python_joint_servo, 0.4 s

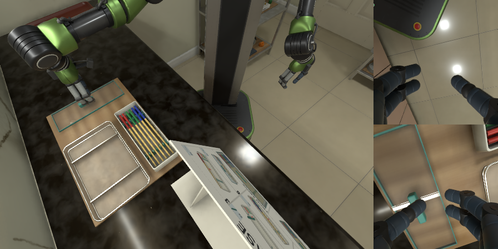R joints 42 13 79 -32 -104 -74, 382 -552 288, 8 7 -99, 89 45 10, 24, tips 0 -21 145, 12 20 147, -12 20 146. L joints -12 -29 85 -34 -82 -46, 174 263 109, 0 1 -100, -34 94 1, 40, tips 0 29 146, 12 -28 147, -12 -28 147. Torso joints 807. Base. Camera 780 -157 773, -50 -7 -86, -3 100 -6
right.servo_j([0.737, 0.230, 1.379, -0.563, -1.821, -1.296])
right.gripper.move(0.024)
right.move_thumb(0.000, -0.021, 0.145)
right.move_index(0.012, 0.020, 0.147)
right.move_middle(-0.012, 0.020, 0.146)
left.servo_j([-0.207, -0.498, 1.485, -0.590, -1.431, -0.796])
left.gripper.move(0.040)
left.move_thumb(0.000, 0.029, 0.146)
left.move_index(0.012, -0.028, 0.147)
left.move_middle(-0.012, -0.028, 0.147)
torso.move(0.807)
base.move(0.000, 0.000, 0.000)

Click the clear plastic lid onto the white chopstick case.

right.servo_j([0.793, 0.229, 1.353, -0.630, -1.629, -1.507])
right.move_thumb(0.000, -0.022, 0.145)
left.move_thumb(0.000, 0.029, 0.145)
left.move_index(0.012, -0.027, 0.147)
left.move_middle(-0.012, -0.027, 0.147)
